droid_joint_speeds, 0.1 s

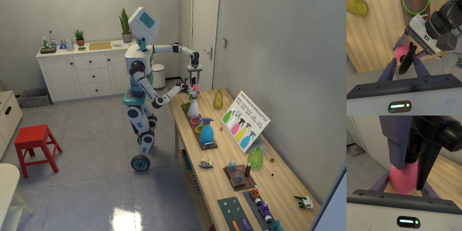R joints 40 32 -61 104 -141 41 12, 536 25 55, 52 64 -56, 77 -63 0, 86. L joints 92 7 -87 67 -89 94 -19, 527 14 159, 0 1 -100, -98 -19 0, 56. Torso joints 381. Base. Camera 466 -2089 1239, -6 82 -57, 100 6 -2

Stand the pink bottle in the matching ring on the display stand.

[0.00, 0.00, 0.00, 0.00, 0.00, 0.00, 0.00, 0.37, 0.06, 0.00, 0.03, -0.01, 0.04, 0.06, 0.00, 0.56, 0.001, 0.000, 0.000, 0.00]
